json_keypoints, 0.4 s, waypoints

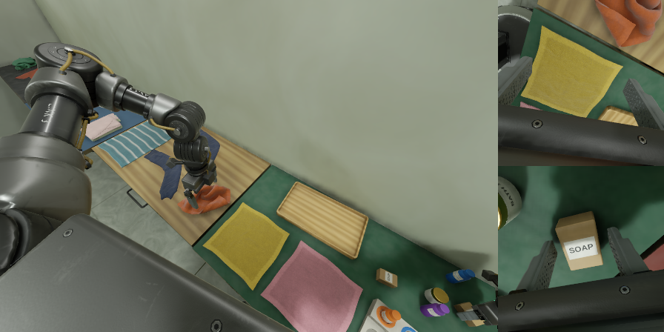R 476 -612 27, 0 0 -100, 57 -82 0, 62. L 400 330 260, 0 0 -100, 100 0 0, 110. Base. Head 25 48. Camera 121 33 816, 61 28 -75, 42 -91 0
{"right": {"points": [476.4, -612.4, 146.5, 452.6, -578.8, 26.6, 499.7, -646.0, 26.5]}, "left": {"points": [399.8, 329.6, 379.8, 464.9, 329.9, 259.8, 334.9, 329.9, 259.8]}, "base": [0.0, 0.0, 0.000], "head": [0.429, 0.841]}

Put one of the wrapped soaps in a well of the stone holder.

{"right": {"points": [476.7, -612.5, 146.5, 460.4, -589.5, 26.6, 492.5, -635.5, 26.5]}, "left": {"points": [400.1, 329.6, 379.7, 465.1, 329.9, 259.7, 335.1, 329.9, 259.7]}}
